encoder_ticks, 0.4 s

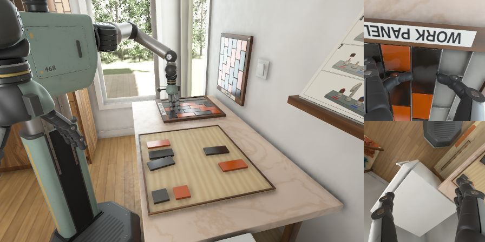R joints -36 135 43 116 -71 30 61, 469 -290 290, 0 0 -100, 0 100 0, 126, tips 0 -75 145, 23 74 147, 0 74 147, -23 74 147. L joints 79 119 -110 107 -59 -2 30, 165 627 20, 2 -2 -100, -70 71 -3, 47, tips 0 34 130, 23 -99 133, 0 -31 130, -23 -102 129. Torso joints 792. Base. Camera 860 -426 520, -46 77 -44, 86 51 0
1639,3580,2542,3371,1237,2387,2739,126,0,-75,145,23,74,147,0,74,147,-23,74,147,2952,3406,791,3263,1378,2029,2390,47,0,34,130,23,-99,133,0,-31,130,-23,-102,129,792,0,0,2048

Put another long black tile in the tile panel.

1638,3579,2541,3371,1238,2385,2739,126,0,-75,145,23,74,147,0,74,147,-23,74,147,2960,3426,847,3305,1314,2026,2417,49,0,34,130,23,-101,131,0,-32,131,-23,-102,129,793,0,0,2048
